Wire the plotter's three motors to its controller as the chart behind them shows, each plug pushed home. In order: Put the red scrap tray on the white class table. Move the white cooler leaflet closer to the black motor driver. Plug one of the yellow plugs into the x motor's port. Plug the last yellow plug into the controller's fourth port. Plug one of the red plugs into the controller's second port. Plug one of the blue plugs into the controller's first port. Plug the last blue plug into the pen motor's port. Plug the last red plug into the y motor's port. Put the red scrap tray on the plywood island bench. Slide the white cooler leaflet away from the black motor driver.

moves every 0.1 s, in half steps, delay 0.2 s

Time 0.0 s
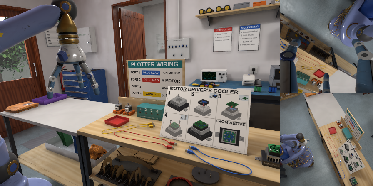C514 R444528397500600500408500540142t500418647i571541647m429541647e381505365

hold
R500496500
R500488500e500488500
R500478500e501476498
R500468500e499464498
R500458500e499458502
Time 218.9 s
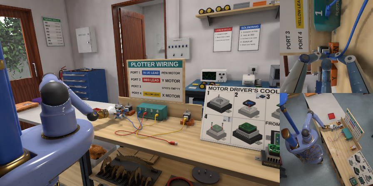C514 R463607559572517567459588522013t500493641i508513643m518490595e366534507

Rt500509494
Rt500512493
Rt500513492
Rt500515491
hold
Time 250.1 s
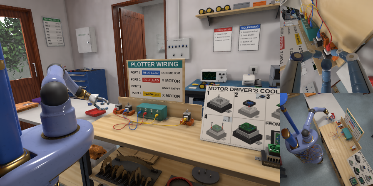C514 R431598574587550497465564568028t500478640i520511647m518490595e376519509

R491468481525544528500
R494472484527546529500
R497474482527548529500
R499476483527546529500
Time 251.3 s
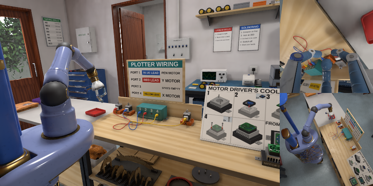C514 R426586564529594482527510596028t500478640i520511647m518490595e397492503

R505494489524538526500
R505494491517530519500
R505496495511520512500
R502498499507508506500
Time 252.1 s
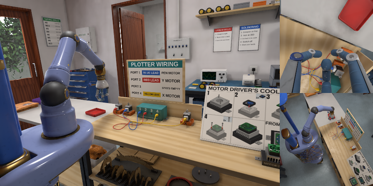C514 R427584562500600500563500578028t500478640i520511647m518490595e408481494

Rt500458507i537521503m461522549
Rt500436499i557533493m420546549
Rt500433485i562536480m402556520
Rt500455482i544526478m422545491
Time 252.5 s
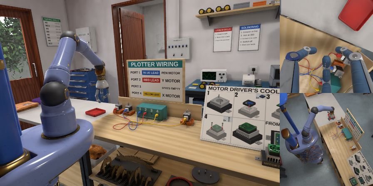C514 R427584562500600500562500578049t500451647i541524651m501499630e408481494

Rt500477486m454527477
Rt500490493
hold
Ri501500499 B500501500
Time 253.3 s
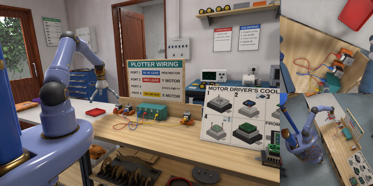C514 R426584563500600500562500578142t500391627i595555629m406555630e407481495

R498500499 B499538501
B499543501
B499546500
B499546500
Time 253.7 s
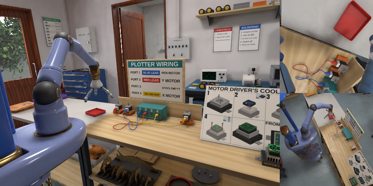C514 R414584570500600500562500578142t500392627i595555629m406555630e396481501

B498544500
B498540501
B499534501
B500526500
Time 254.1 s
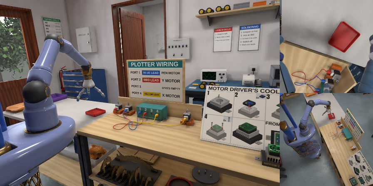C514 R395584580500600500562500578142t500392627i595555629m406555630e376481512

B500517500
hold
hold
hold
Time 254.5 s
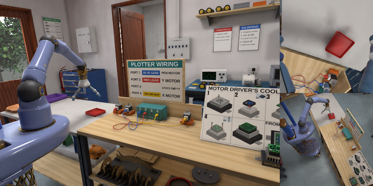C514 R388584584500600500562500578142t500392627i595555629m406555630e370481515

hold
hold
R507510510
R516524525
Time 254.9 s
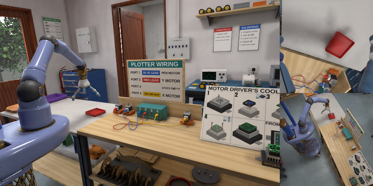C514 R388584584500600500562500578142t500392627i595555629m406555630e369481516

R526544547
R536560562
R540566565
R536560558
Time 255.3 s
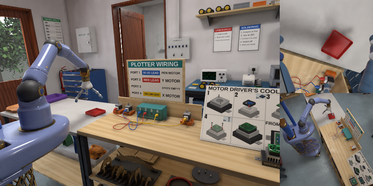C514 R393592592500600499562500578142t500392627i595555629m406555630e373491524

R525544543
R516528525
R507512510
hold
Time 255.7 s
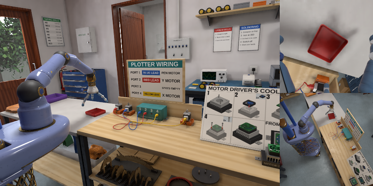C514 R399602601500600499562501578142t500392627i595555629m406555630e377504531

hold
hold
R500514500
R502530499
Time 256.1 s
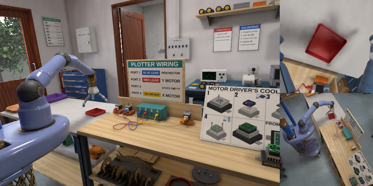C514 R399603602500600500562500578142t500392627i595555629m406555630e378506531

R505546497
R505556497
R502556499
R501548498
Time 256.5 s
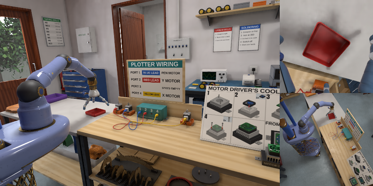C514 R400610602500600500562500578142t500392627i595555629m406555630e378509533

R501534498
R500522500
R500512500
hold
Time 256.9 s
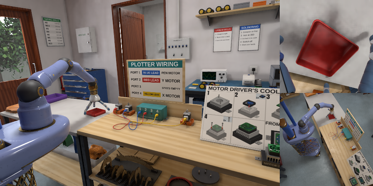C514 R400619602500600500562500578142t500392627i595555629m406555630e379515535

R500500500
hold
Rt500504503i497498502m503498502
Rt500506505i495497503m505497503
Rt500506505i495497503m505497503
Rt500504504i495497503m505497503
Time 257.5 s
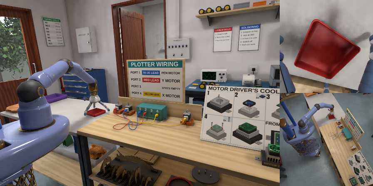C514 R400620602500600500562500578142t500392628i594554629m407554630e379516535

Rt500503504i495497504m505497504
Rt500504503i495497504m505497504
Rt500505504m504497504
Rt500506505i495497504m504497504
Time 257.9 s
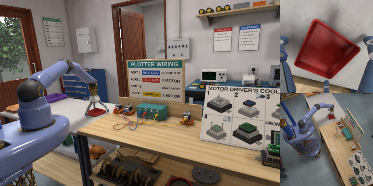C514 R400620602500600500562500578142t500399634i587550635m414550635e379516535

Rt500504503m504498503
Rt500505504i496498504m505497504
Rt500506504i496498503m505497504
Ri496498503
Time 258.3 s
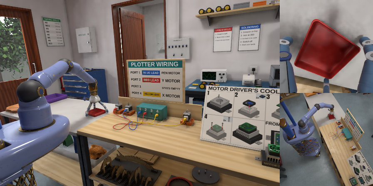C514 R400620602500600500562500578142t500405639i581547639m419547640e379516535

Rt500505503i494497504m505497503
Rt500504502m505497503
Rt500504502i495497503m505497503
Rt500504502i495497503
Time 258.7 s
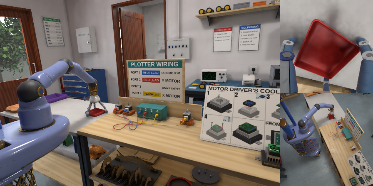C514 R400620602500600500562500578142t500412643i576544643m425543644e379516535

Ri499500500m499501499
Rt500503502m499501499
Rt500504501
Rt500504501
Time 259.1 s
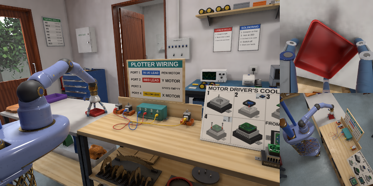C514 R400620602500600500562500578142t500416646i574543645m426542645e379516535

Rt500504500i501500500
hold
hold
Rt500503500
Rt500503500
Rt500503500
Rt500502500
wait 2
Rt500501500
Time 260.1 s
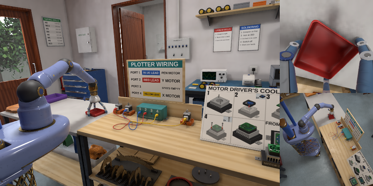C514 R400620602500600500562500578142t500426647i576543644m425543644e379516535

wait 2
R500492500t500499500i495497502m503499501
R501484498t500504502i488493505m510494504
R501470498t500511503i481489507m517490506
R501458498t500512503i481490506m518490506
R501448496t500512502
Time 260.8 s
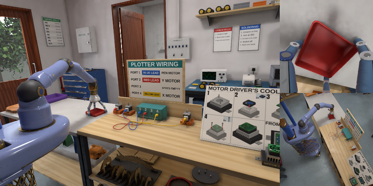C514 R400618601500600500562500578142t500427647i572540646m428541645e379513534

R500448492
R500458492
R500470492m518492505
R501484496
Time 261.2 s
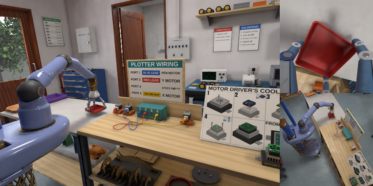C514 R400608601500600501562499578141t500428648i571540646m428540646e378506532

R501494498498500499500
hold
hold
hold
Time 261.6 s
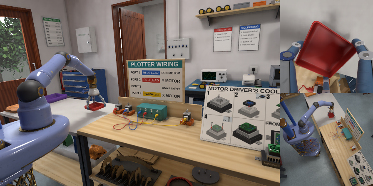C514 R400605600500600500562500578141t500428648i571540646m429540646e378505531

R502490492
R505480481
R513468462
R520462445
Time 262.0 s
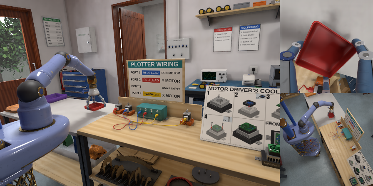C514 R400605599500600500562500578141t500428648i571540646m429540646e378504531

R533468428
R542478416t500511502m518493505
R549490408
R551496402
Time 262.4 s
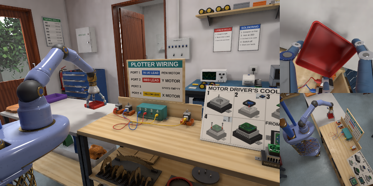C514 R406598586500600501562499578141t500428648i571539646m429540646e380489522

R553498401
R554498403
R555502408
R556506414
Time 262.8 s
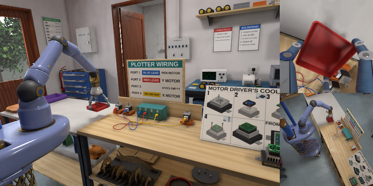C514 R417597566500600501562499578141t500428648i571539646m429540646e386479512

R557512431e528494481
R556520449i482493505
R556528464
R556532472
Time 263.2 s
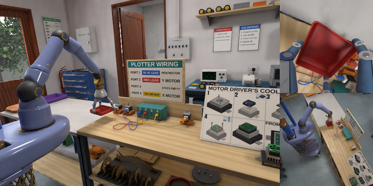C514 R427598551501600501562499578141t500428648i571539646m429540646e391477507

R549534481
R537534486
R522534490
R512534493
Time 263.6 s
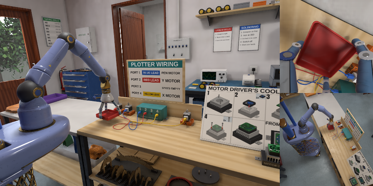C514 R438605545500600500562500578140t500428648i571539646m429540646e399481508

R505530497
R502522501
R500514500
R500508500
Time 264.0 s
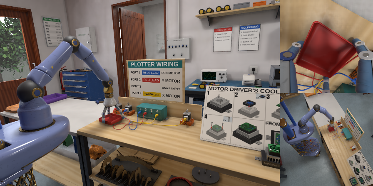C514 R442612543500600500562500578140t500428648i571539646m429540646e404486510

hold
hold
Rt500510502i481494506m519494506
hold
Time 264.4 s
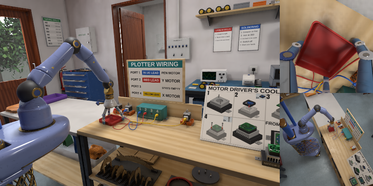C514 R442614543500600500562500578141t500428648i571539646m429540646e405487510

hold
R503504497
R505502495
R513502491
R518502487
R523502486
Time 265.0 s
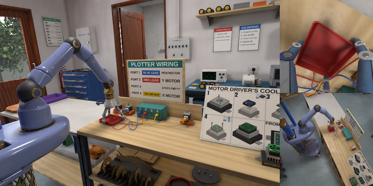C514 R442614543500600500562500578141t500429648i572540646m429541646e405487510

R523502486
R518502487
R513502491
R507502496
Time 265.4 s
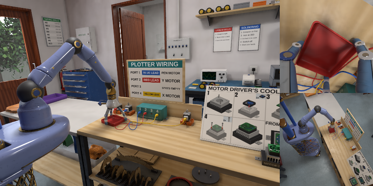C514 R447614540500600500562500578141t500429648i572540646m429541646e407487509

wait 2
Ri479493505
Rt500507501i484495504m514495504
Rt500502501i495498502m505498502
Rt500499500i501500500m499500500
Rt500499500i501501500m499501500
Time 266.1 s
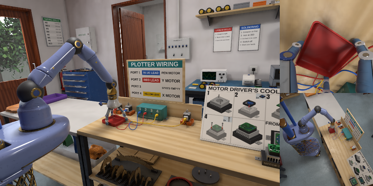C514 R448614539500600500562500578142t500428648i572540646m428541646e408487508

Rt500499501i501501500m499501500
Rt500498500i501501499m499501499
Rt500492498i504503497m496503497
Rt500485493i508506493m492505494
Rt500485493i507505494m494504495
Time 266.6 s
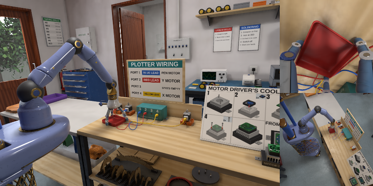C514 R448614539500600500562500578142t500424648i575542644m426543644e408487508

Rt500490495i503503498m497502498
Ri499500501
Rt500498499
hold
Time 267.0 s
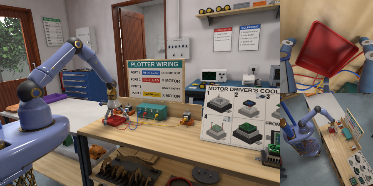C514 R448614539501600500562500578142t500409641i582547639m420546640e408487508

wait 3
R500490500
R500480500
R501466498
R501450498
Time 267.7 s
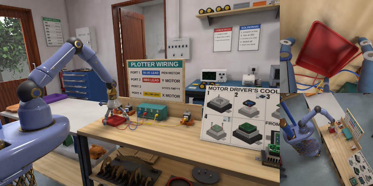C514 R448613539500600500562500578142t500408641i580546641m420546641e408487508

R497432497
R495420495
R496414493
R496416491
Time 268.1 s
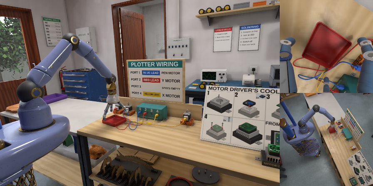C514 R448603539501600500562499578142t500408641i580546641m420546641e404481504

R496434493
R497458495
R501480498
R500494500
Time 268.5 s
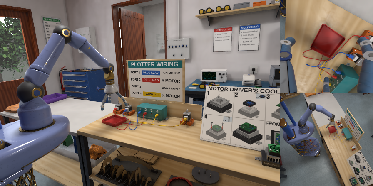C514 R447585537501600501562499578142t500408641i580546641m420546641e398471496

hold
hold
hold
R500488506499500502500t500505504i495497504m506497504
R498472514497498503500t500511506i490494506m511494506
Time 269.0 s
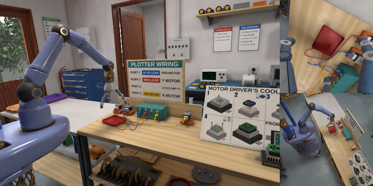C514 R447584537500600500562500578142t500408641i580546641m420546641e397471496

R497450524495496503500t500512505i489494505m512493505
R495432534493494504500t500510503i489494503m510494503
R494418542492492506500t500506501i491495501m508495501
R494412544490492506500i490494500m510494500
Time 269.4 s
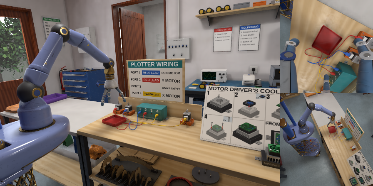C514 R447578540499600498561502579142t500417646i572541646m429541646e396471496

R495410546490492506500t500503500i490494500m510494500
R493410546490492507500t500507500i490494500m510494500
R494416544491492508500t500510500i490494500m510494500
R493424540492492506500t500510500i490494500m510494500
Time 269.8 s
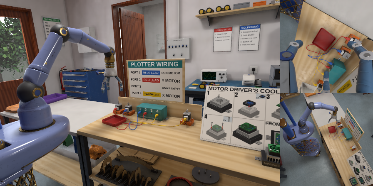C514 R445560549496600492556509582125t500424647i559534647m441534647e395472498

R494444529495494505500t500509500i496498500m504498500
R496464520497496503500t500508499i496498500m504498500
R499482510t500509499
Rt500503500i499499500m501499500
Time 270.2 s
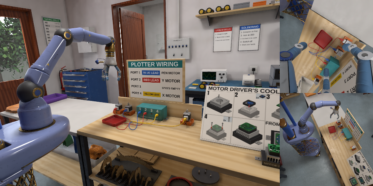C514 R444544557492599486551516585101t500436647i548528647m452528647e398476503

Rt500505500i488493499m512493499
Rt500500501i499500500m501500500
Rt500502500i499499500m502499500
Rt500502500i505503500m495503500 B500498500
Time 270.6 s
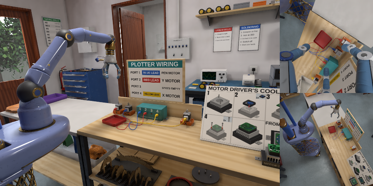C514 R444542558492599486550517585091t500443647i545526647m455526646e398477504

B500494500
B500489500
B500484500
B501480500
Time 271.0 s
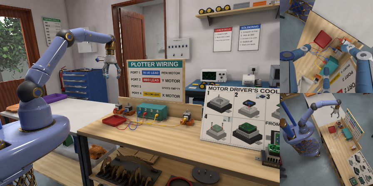C514 R445542558492599486550517585089t500446647i545526646m455526646e399477503

B501475500
B501470500
B501466500
B501463500
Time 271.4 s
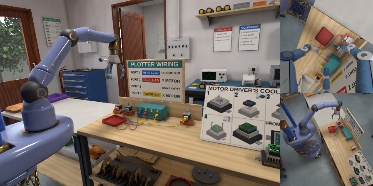C514 R452542554492599485550517585090t500447647i546526646m454526646e407477499

R500500500 B501459500
B501455500
B501451500
B501448500
